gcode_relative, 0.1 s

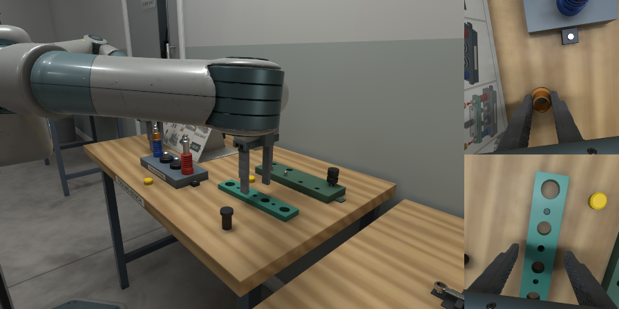R 571 -339 50, 0 0 -100, 99 11 0, 76. L 517 240 23, 0 0 -100, -100 -6 0, 29. Base. Camera 81 -902 399, 55 76 -33, 81 -59 0

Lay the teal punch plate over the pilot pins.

T2 G91 G1 X-1.5 Y-11.9 Z18.6 A0.0 B0.0 C0.0 S0.0
